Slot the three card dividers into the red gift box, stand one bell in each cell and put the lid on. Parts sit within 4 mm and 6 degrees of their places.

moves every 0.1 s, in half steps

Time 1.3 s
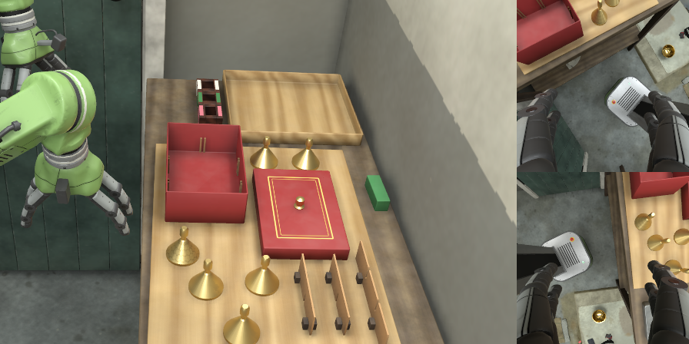C538 R448692454500597524600499500126t518426647i518574647m482574647r482426647e381661416 L418692526525595480456493411126t518574647i518426647m482426647r482574647e343667505

R498500499 L498500499
B503501498
B510505493
B521511486
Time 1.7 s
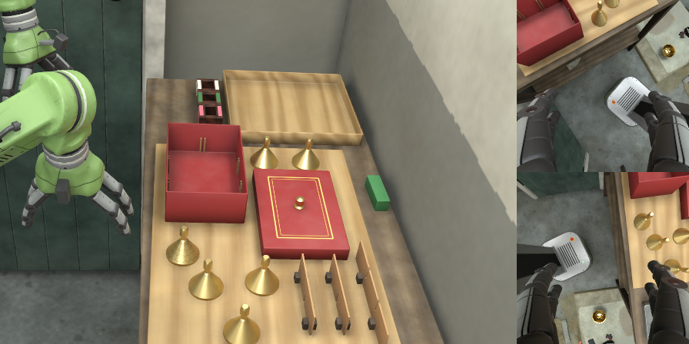C538 R449692454501597525600499499126t518426647i518574647m482574647r482426647e382661417 L420692526525595480455493411126t518574647i518426647m482426647r482574647e344667507

B531516479
B541521474
B549524469
R505500505 B555527464
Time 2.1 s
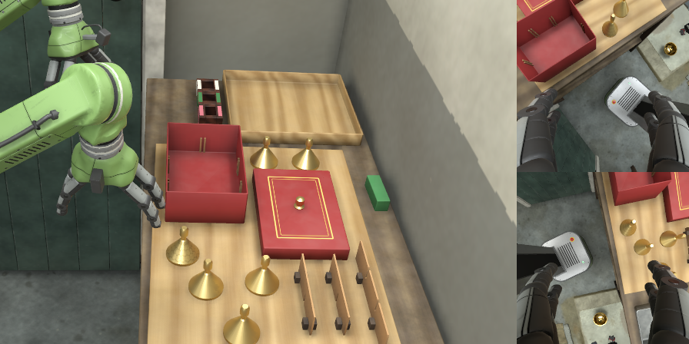C538 R463692462503597524600499491126t518426647i518574647m482574647r482426647e391662429 L439692536523595478448493415126t518574647i518426647m482426647r482574647e360667521

B558528461
B560529460
B560528461
L500498498 B557527462
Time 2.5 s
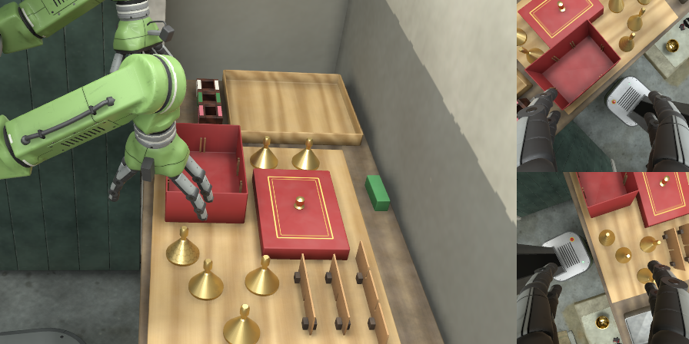C538 R481692470506597524598499479126t518426647i518574647m482574647r482426647e406661445 L467692547520595475438493422126t518574647i518426647m482426647r482574647e385667540

B554526465
B548524468
B540520473
B530515479
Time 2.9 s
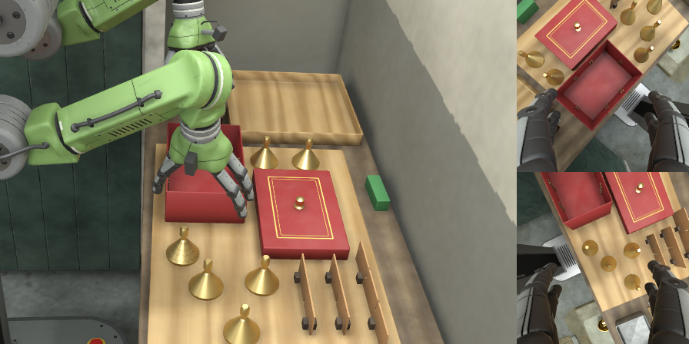C538 R497692475507597523596500471126t518426647i518574647m482574647r482426647e419661457 L489692553517595473431492428126t518574647i518426647m482426647r482574647e408667554

B521511486
B510506493
hold
hold
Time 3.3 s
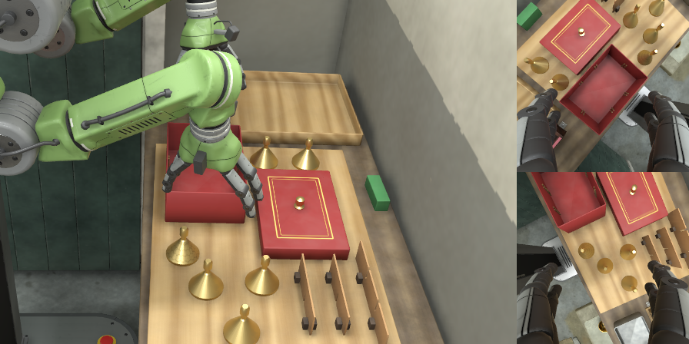C538 R499692476508597523595500469126t518426647i518574647m482574647r482426647e423661461 L493692553517595473430493429126t518574647i518426647m482426647r482574647e414667557

R496500498 L496500498 B500500500
R502514500e504514500 L502514500e504514500
R506532502e502530500 L506532502e502530500
R504544502e500542500 L504544502e500542500
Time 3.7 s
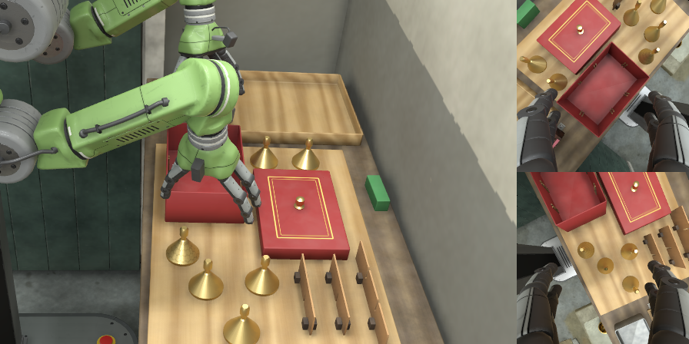C538 R499696475508597523595500469126t518426647i518574647m482574647r482426647e423664460 L493696553517595473430493429126t518574647i518426647m482426647r482574647e415670557

R500546500e498546500 L500546500e500546500
R496542498e500546500 L496542500e500544500
R496530498e500534500 L496530498e500534500
R498514500 L498514498
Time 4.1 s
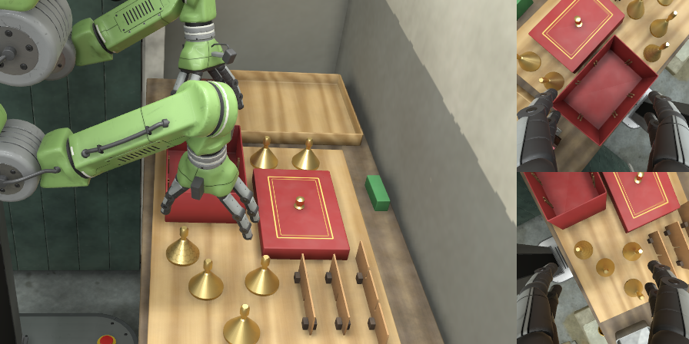C538 R499704475508597523595499469126t518426647i518574647m482574647r482426647e423673461 L493704553517595473430493429126t518574647i518426647m482426647r482574647e415679557

hold
hold
hold
R498500500
Rt500503500i500498500m500498500r500502500
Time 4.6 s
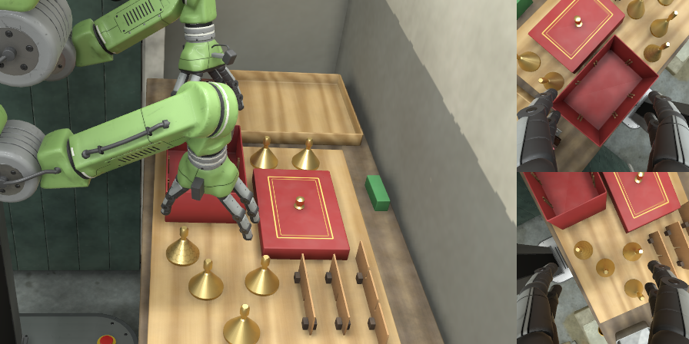C538 R499704476508597523595499469126t518426647i518574647m482574647r482426647e423674460 L493704553517595473430493429126t518574647i518426647m482426647r482574647e415680558

R504502498t500508500i500492500m500492500r500508500 L504500500
R514502498498498500500t500512500i500488500m500488500r500512500 L512500500
R520504500498496502500t500511500i500489500m500489500r500511500e526506500 L526500498
R524504500498496502500t500508500i500489500m500489500r500511500e532508501 L540498497
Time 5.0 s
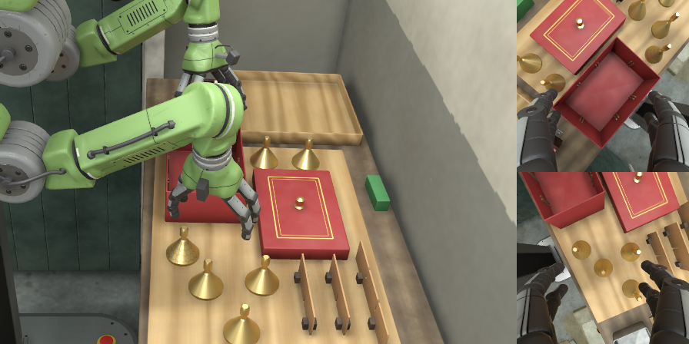C538 R501705475507597522595500470108t518438647i518562647m482562647r482438647e426674460 L496704553517595473430493429126t518574647i518426647m482426647r482574647e418680558

R536508499498494502500t500506500i500489500m500489500r500511500 L552498495
R546508497496492502500t500504500i500489500m500489500r500511500 L560500497
R552510497496492502500t500505500i500489500m500489500r500511500 L558500517498494502500
R554512497496492502500t500507500i500489500m500489500r500511500 L549500541498486504500
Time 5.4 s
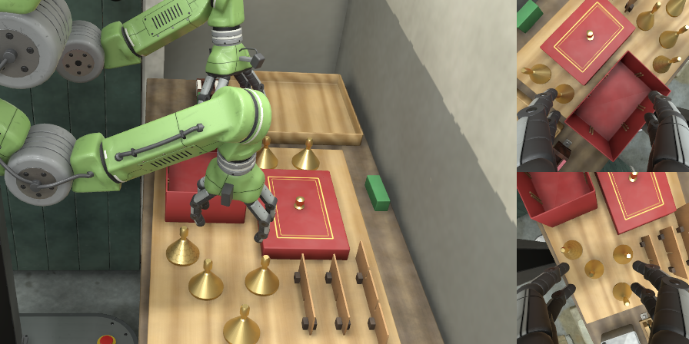C538 R511707475504598520597501475089t518444647i518550647m482550647r482450647e437674461 L508705553516595473431491428126t518574647i518426647m482426647r482574647e430680560

R556512497496492500500t500508500i500489500m500489500r500511500 L527498566496478504500
R558512497494490500500t500509500i500489500m500489500r500511500 L505498586496474506500
R558512497494490500500t500509500i500488500m500488500r500512500e562490503 L488498596496470506500
R558512497494490502500t500509500i500488500m500488500r500512500e560486503 L484498598496470508500e502496510
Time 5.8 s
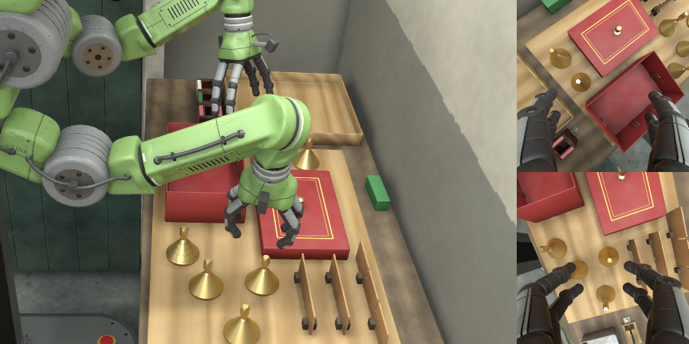C538 R522710474501598517598502481069t518453647i518539647m482539647r482461647e450673461 L511705567516595473443487419126t518574647i518426647m482426647r482574647e435678563

R560512497494490500500t500508500i500488500m500488500r500512500 L478498598496470508500
R562516497494490500500t500510500i500493500m500493500r500507500 L474500596496470508500
R562514497496490500500t500512499i500494499m500494499r500506499 L470500592496470508500
R560514497496490500500t500512500i500496500m500496500r500504500 L465500587496470510500
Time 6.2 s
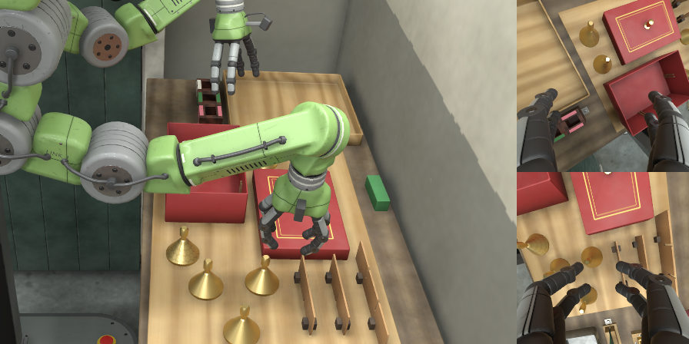C538 R535713474498599513599503488046t518465647i518527647m482527647r482473647e463671462 L507704588518595473463480409126t518574647i518426647m482426647r482574647e436675568

R560514497494490500500t500503499i500494499m500494499r500506499 L461498579496472508500
R560514497494492500500t500510497i500481494m500481494r500519494 L459498573498474508500
R560514497494492500500t500504500i500499500m500499500r500501500 L461498565498478508500
R560514495494490500500t500508499i500492498m500492498r500508498 L463498557498480506500
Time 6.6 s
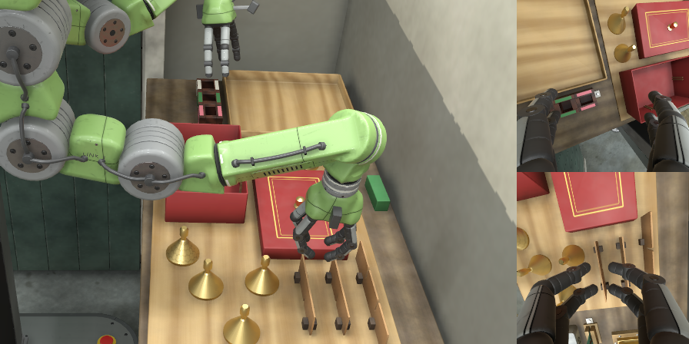C538 R550716473495600509600505496021t518477645i518514644m482514644r482486644e477669463 L498704606517595473485475404126t518574647i518426647m482426647r482574647e436670572

R560516497494490500500t500500502i500509503m500509503r500491503 L465500545498482506500
R558516497494490500500 L471500536500486504500
R556516497494490498500t500498501 L478500524500490504500
R556516495496490498500 L486498516500494502500
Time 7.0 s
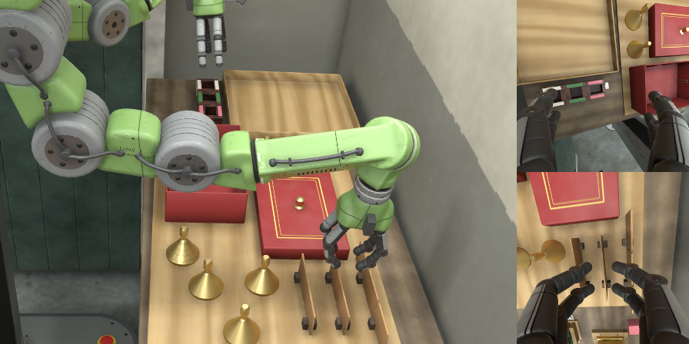C538 R562720472494600504600506503028t518477647i518522647m482522647r482478647e489664464 L492705615517595473497473404126t518574647i518426647m482426647r482574647e435667574

R550516497496492498500 L492498506
R544514497496494498500
R536512499496494500500
R530510497496494500500
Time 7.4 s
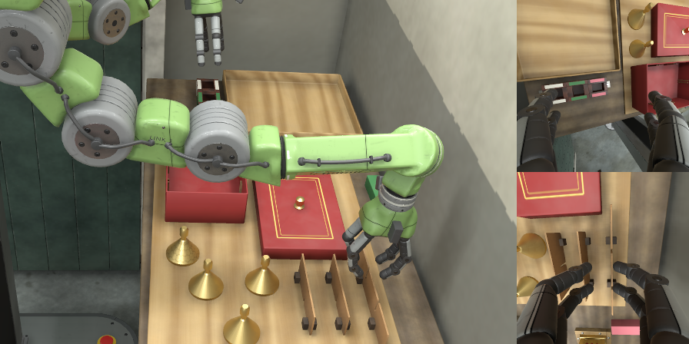C538 R572723472493600500599507508029t518477647i518523647m482523647r482477647e500659466 L492705616517595473498473404126t518574647i518426647m482426647r482574647e435667575

R518510498498496498500
R508512498
R502512498
R500508498
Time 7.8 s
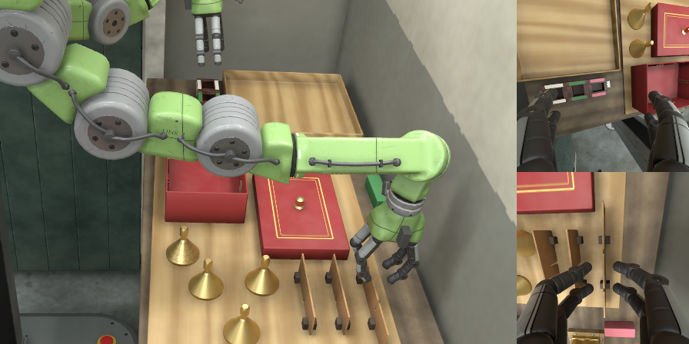C538 R576726472493600499599507510029t518477647i518523647m482523647r482477647e503657466 L492705616517595473498473404126t518574647i518426647m482426647r482574647e435667575

R498504498
R496502500
hold
hold
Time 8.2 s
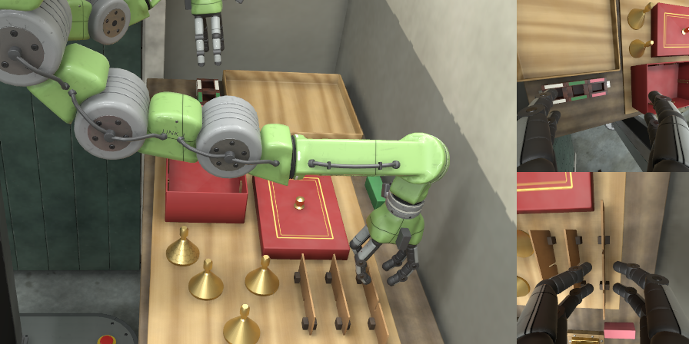C538 R576727472494600499599507510029t518477647i518523647m482523647r482477647e503658466 L492705616517595473498473404126t518574647i518426647m482426647r482574647e435667575

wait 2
R496498498
L496496498
R496496498
hold
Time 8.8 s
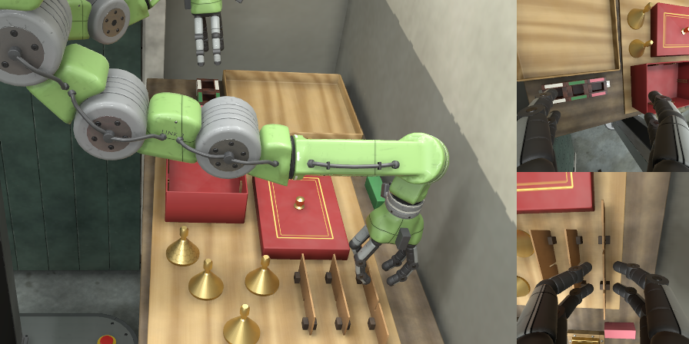C538 R575727472494600499599506510029t518477647i518523647m482523647r482477647e502658466 L491704616517595473498473404126t518574647i518426647m482426647r482574647e435667574

hold
hold
R498512496t500505500i500495500m500495500r500505500
R496524494
R496534494t500505500i500495500m500495500r500505500
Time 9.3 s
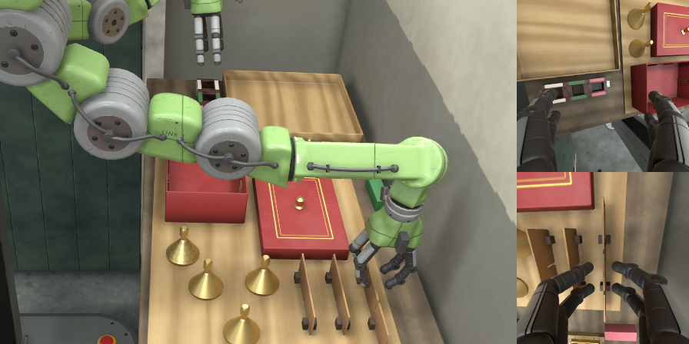C538 R575729471493600499599507510023t518481647i518520647m482520647r482480647e502659466 L491704616517595473498473404126t518574647i518426647m482426647r482574647e435667574

R496534494t500505500i500494500m500494500r500506500
R496530496500502500500t500505500i500495500m500495500r500505500
R498520498t500505500i500494500m500494500r500505500
R498510498t500505500i500494500m500494500r500506500 L498500500
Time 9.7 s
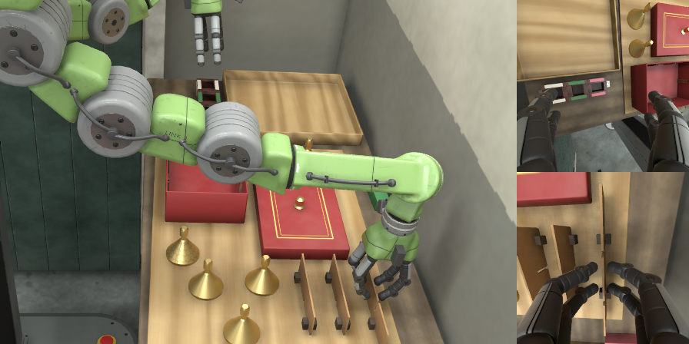C538 R575735470493600499599507509012t518486647i518514647m482514647r482486647e503660465 L491704615517595473498473404126t518574647i518426647m482426647r482574647e435667574

Rt500505500i500494500m500494500r500506500
Rt500505500i500494500m500494500r500506500
Rt500505500i500494500m500494500r500506500
Rt500505500i500495500m500495500r500505500
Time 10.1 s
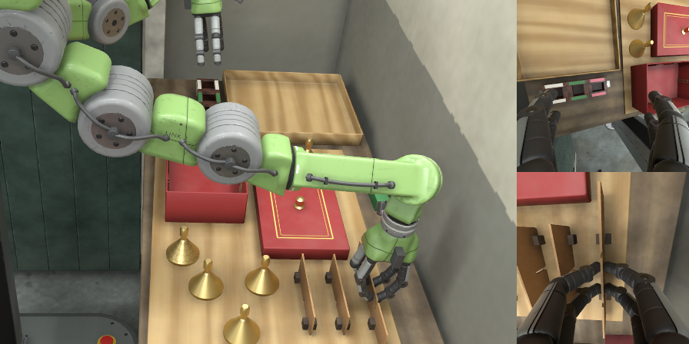C538 R575736470493600499599507509001t518492647i518508647m482508647r482491647e503660465 L492704616517595473498473404126t518574647i518426647m482426647r482574647e435667574

R496496500t500510495i500485492m500485492r500515492
R496486500t500520488i500471481m500471481r500529481
R496474500t500527482i500461470m500461470r500538471
R492454504i500462472m500462472
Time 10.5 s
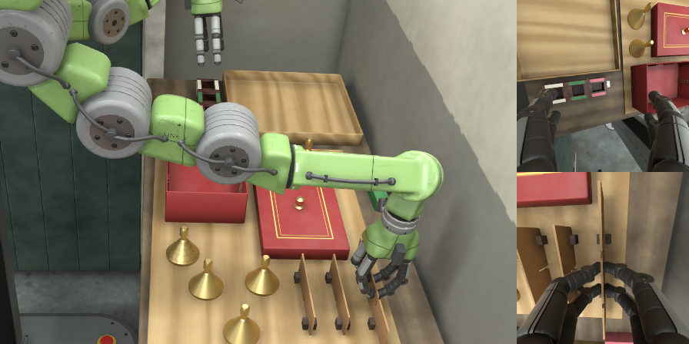C538 R575734470493600499599507509000t518494646i518507646m482507646r482494646e503660465 L492704616517595473498473404126t518574647i518426647m482426647r482574647e435667574

R484440512t500525483i500463473m500463473r500536473
R461438529502500498500
R441444549r500536474
R427454565
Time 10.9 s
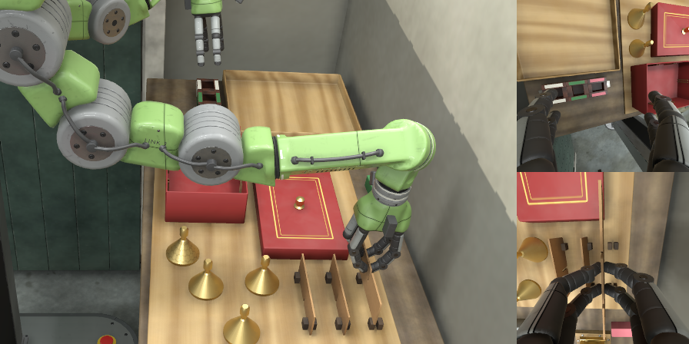C538 R570723475495600500599505509000t518494645i518506646m482506646r482494646e494663467 L492704616517595473498473404126t518574647i518426647m482426647r482574647e435667574

R421464571
R417476575500500500500
R417482575502500500500
R417484575
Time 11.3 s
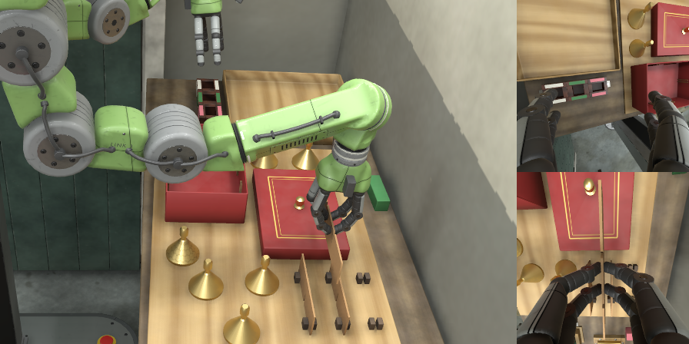C538 R552715492496600501599503509000t518494645i518506646m482506646r482494646e480668473 L491704616517595473498473404126t518574647i518426647m482426647r482574647e435667575

R417486575
R415490575
R415494577502500500500
R415494577
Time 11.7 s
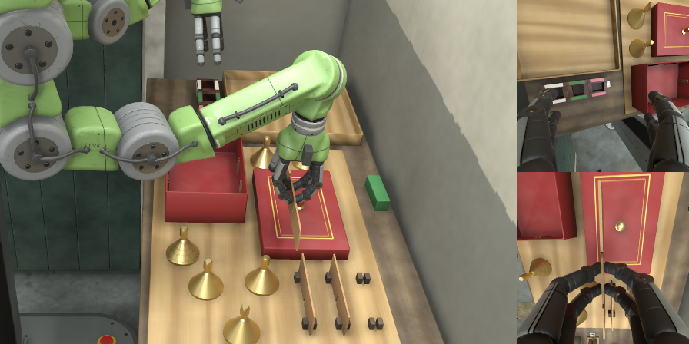C538 R534713508497600501600503510000t518494645i518506646m482506646r482494646e468671477 L491704616517595473498473404126t518574647i518426647m482426647r482574647e435667575

R415494575
R417496575502500500500
R417498575
R417498575
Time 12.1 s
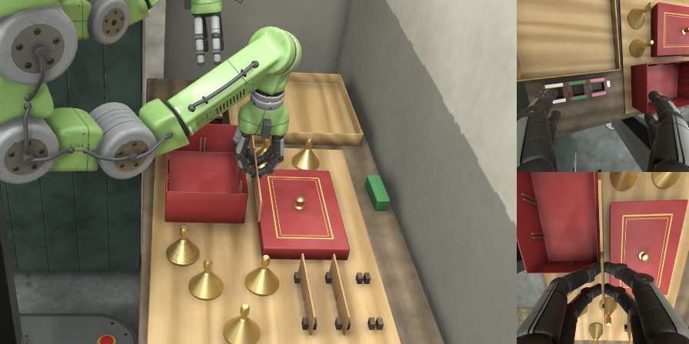C538 R517712524498600502600502510000t518494645i518506646m482506646r482494646e459674480 L491704616517595473498473404126t518574647i518426647m482426647r482574647e435667575

R417496575502500500500
R417500573
R421500569502500500500
R435498555
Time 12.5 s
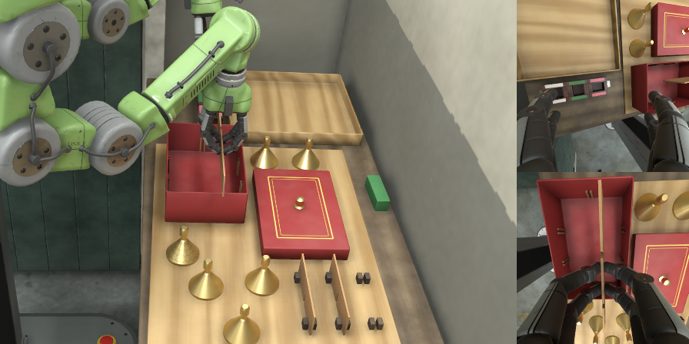C538 R500712540498600502600501510000t518494645i518506646m482506646r482494646e453676484 L491704616517595473498473404126t518574647i518426647m482426647r482574647e435667575

R453498541502500500500
R474504522
R490508506
R498508498
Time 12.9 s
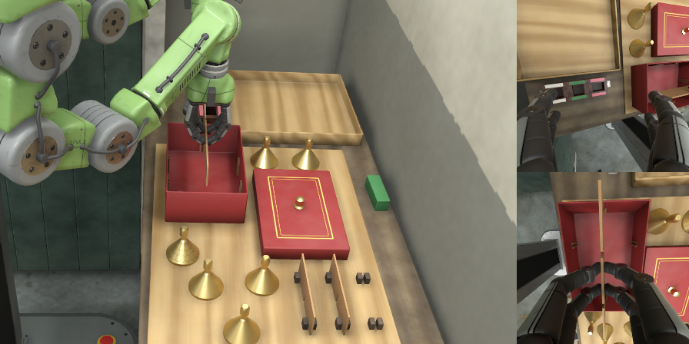C538 R493713546499600503600501509000t518494645i518506646m482506646r482494646e451678486 L491704616517595473498473404126t518574647i518426647m482426647r482574647e435667575

hold
R500500496502500500500
hold
R498500498
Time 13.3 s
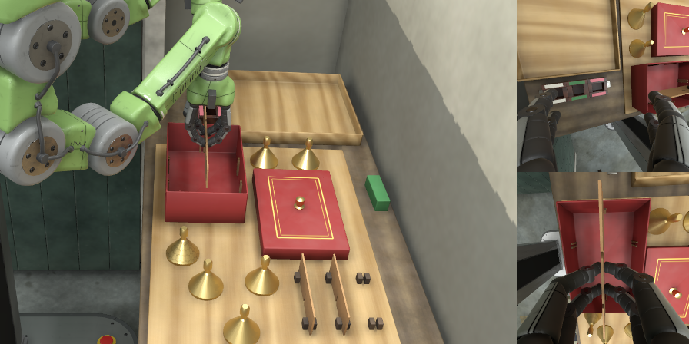C538 R494714546498600504600501509000t518494645i518506646m482506646r482494646e451679486 L491704616517595473498473404126t518574647i518426647m482426647r482574647e435667575

hold
hold
R502502498500500502500
R504506496500500504500
R502508496
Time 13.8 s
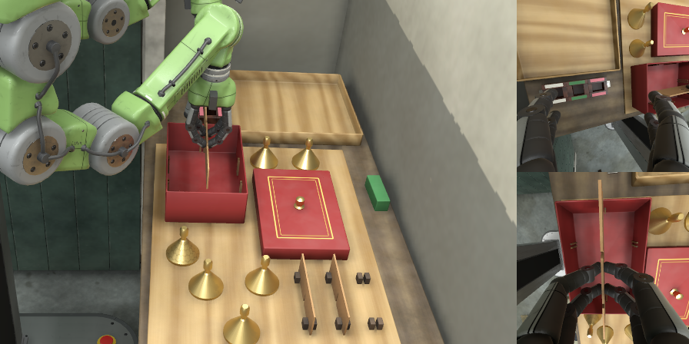C538 R494714546497600504600503509000t518494645i518506646m482506646r482494646e452679486 L491704616517595473498473404126t518574647i518426647m482426647r482574647e435667575

R498508498
R498508496
R498508494
R498508494
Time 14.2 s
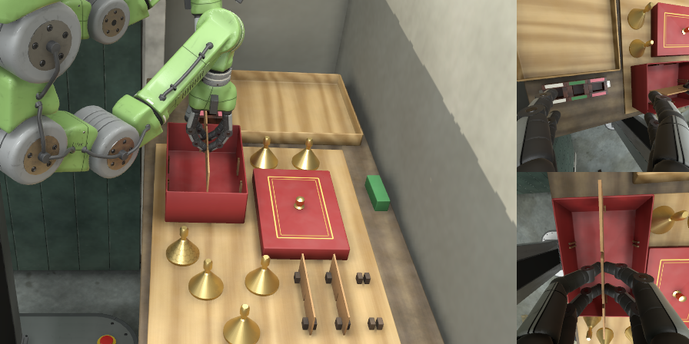C538 R494716545496600504599503510000t518494645i518506646m482506646r482494646e452680486 L491704616517595473498473404126t518574647i518426647m482426647r482574647e435667575

R498510496498500500500
R498510500496500500500
R498510502494500500500
R498508502
